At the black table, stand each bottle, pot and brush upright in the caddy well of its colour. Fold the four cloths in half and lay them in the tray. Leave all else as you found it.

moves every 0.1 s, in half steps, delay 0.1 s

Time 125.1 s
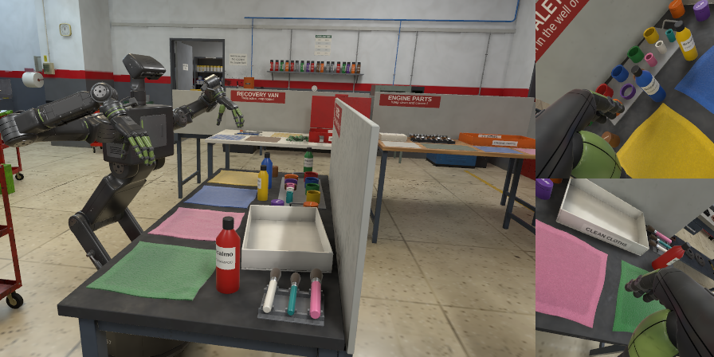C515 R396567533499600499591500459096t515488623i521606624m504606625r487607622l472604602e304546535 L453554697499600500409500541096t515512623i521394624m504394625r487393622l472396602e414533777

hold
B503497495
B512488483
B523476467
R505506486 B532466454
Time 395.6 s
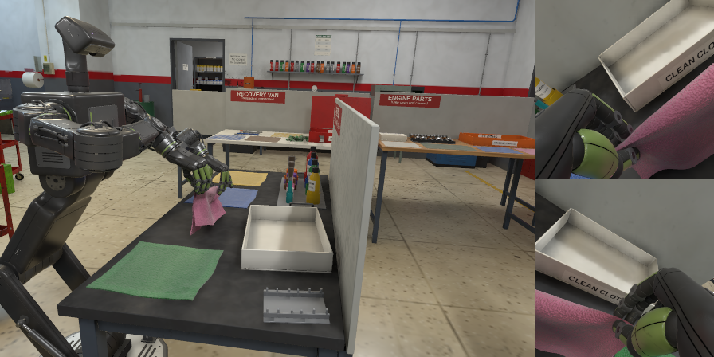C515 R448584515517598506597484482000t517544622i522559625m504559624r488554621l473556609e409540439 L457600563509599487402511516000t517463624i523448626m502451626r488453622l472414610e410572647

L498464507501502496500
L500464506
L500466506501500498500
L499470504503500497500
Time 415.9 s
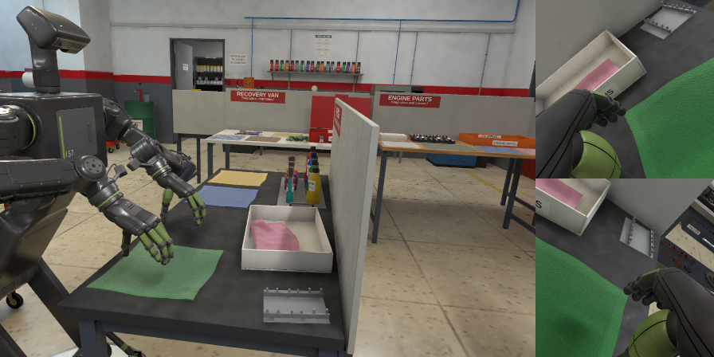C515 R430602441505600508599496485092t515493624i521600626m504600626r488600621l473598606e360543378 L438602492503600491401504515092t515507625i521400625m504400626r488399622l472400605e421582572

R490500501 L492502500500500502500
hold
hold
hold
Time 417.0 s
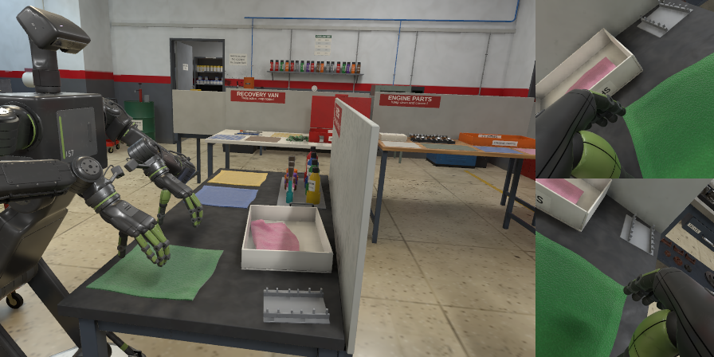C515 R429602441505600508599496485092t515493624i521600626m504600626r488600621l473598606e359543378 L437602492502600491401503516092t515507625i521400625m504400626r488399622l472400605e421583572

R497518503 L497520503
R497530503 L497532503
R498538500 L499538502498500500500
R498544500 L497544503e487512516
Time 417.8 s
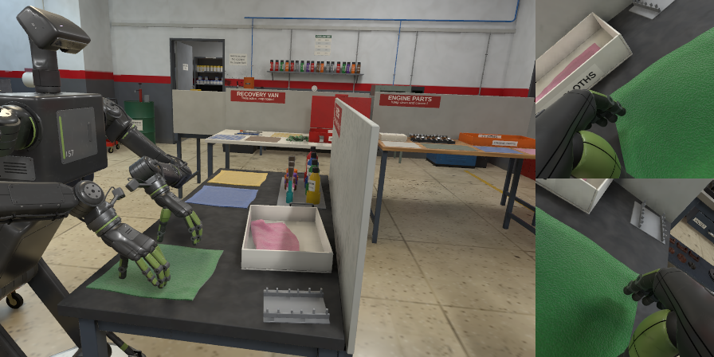C515 R429617441505600508599496485092t515493624i521600626m504600626r488600621l473598606e360549379 L437617492501600491401502516092t515507625i521400625m504400626r488399622l472400605e416587576

R499514502 L497516503
R499506502
L499500502
hold
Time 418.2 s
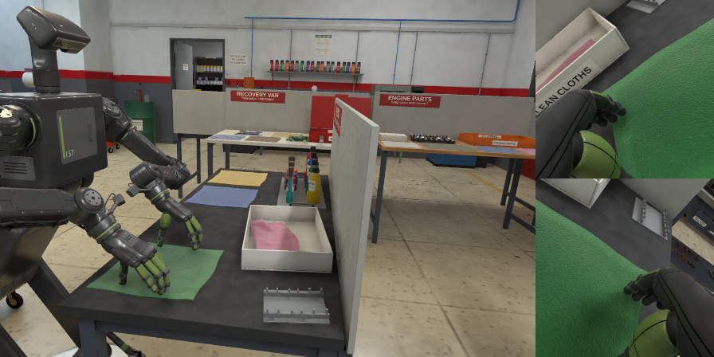C515 R429620441506600508599496484092t515493624i521600626m504600626r488600621l473598606e361550379 L436620492501600491401502516092t515507625i521400625m504400626r488399622l472400605e415589576

hold
R499502502 L499502502
R499506502 L499506502
L499506502
hold
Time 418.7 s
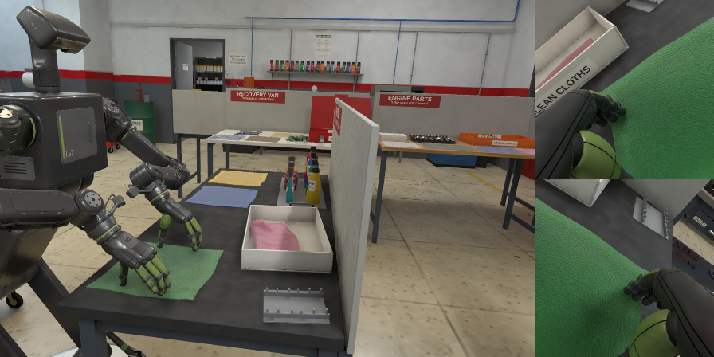C515 R429621441506600508599496484092t515493624i521600626m504600626r488600621l473598606e361551379 L436621492501600491401502516092t515507625i521400625m504400626r488399622l472400605e415589577

hold
R498502500 L498502500
L498504500
hold
Rt501501500 Lt501500499
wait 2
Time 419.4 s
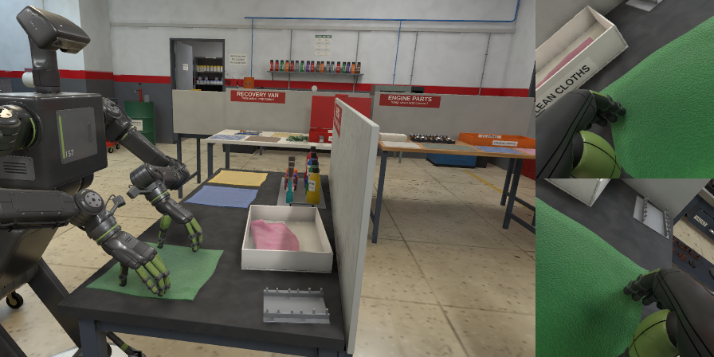C515 R429621441505600508599496484092t515493624i521600626m504600626r488600621l473598606e361551379 L436621492500600491401502516093t515507624i521400625m504400626r488399622l472400605e414589576

R499502502 Lt501499500
L499504502
Lm500499499
R498502500t501501501 Lt501498501
hold
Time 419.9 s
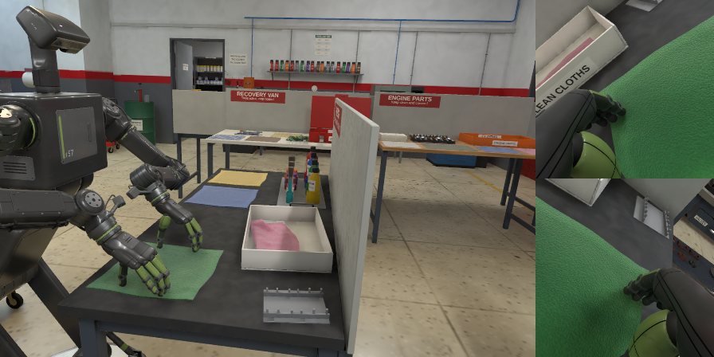C515 R429621441505600508599496484092t515493624i521600626m504600626r488600621l473598606e361551379 L436621492501600491401502516093t515508623i521400625m504400625r488399622l472400605e414589577

hold
Rt501501500 Lt501498501
Lm501500501
Lt501497501
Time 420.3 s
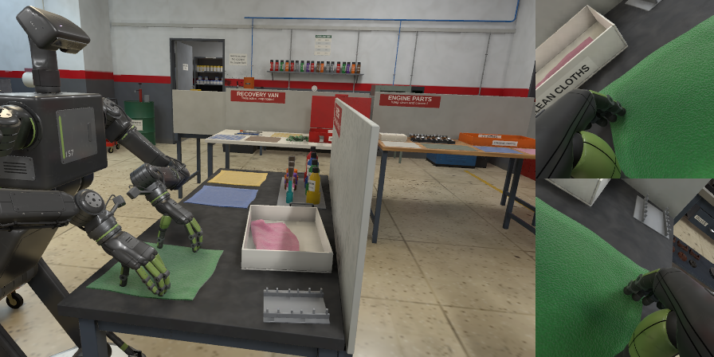C515 R429621441505600508599496484092t515493625i521600626m504600626r488600621l473598606e361551379 L437621492500600491401502516093t515507624i521400625m504399625r488399622l472400605e414589577

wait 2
Rt500504501i500498500r500495500l500498501 Lt500495501i500502500m500501500r500507500l500505502
Rt500510502i500496501m500498500 Lt500491502i500505501m499503500
Rt500515502i500493501m500496500 Lt500485502i500507501m499504500
Rt500515502r500498500 Li500506501
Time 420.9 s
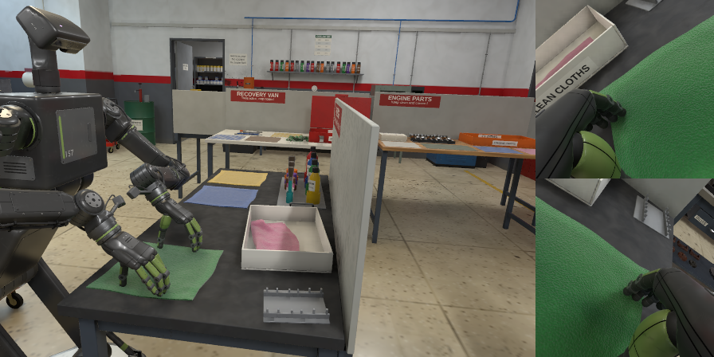C515 R428621441505600508599496484088t515495625i521597626m504599625r488596621l473596607e361551379 L436621492500600491401502516089t515505625i521403626m504401625r488405622l472405607e414589577

R500504500t501521501i500492501m500495500 L499506502t500480501i500508501m500505500
R502506500t501519500i500492501m500495500r500498500l500499501 Lt500482500i500507500m500505500r500502500l501501501
Rt501523499i500490500m500494500r500497500l500498501e504498501 Lt501479499i500509500m500506500r500503500l501502501
Rm500495500r500496500l500497501 L502508501i500507500m500506500r500504500l501504502
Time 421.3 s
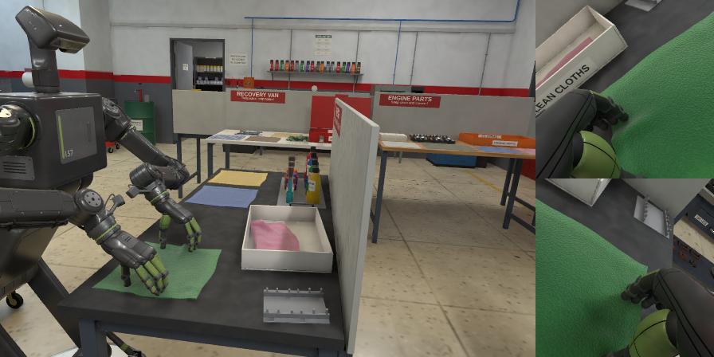C515 R428620441505600508599496484068t515509626i521589627m504594625r488595621l473595607e361551379 L436621492500600491401501516070t515493626i521411627m504406625r488406622l472405607e414589577

Rt499488499i500506498m500499500r500499500l500499500 Lt501488498i500506499m500507500r500507500l500506502
Rt499479499m500501500 Lt500494498i500507498m500509499r500511500l500511501
Rt499474498l500501500 Lt499498499i500506499m500509500r500513500l500512501
Rt499479497 Li500505500m500509500r500512500l500511500
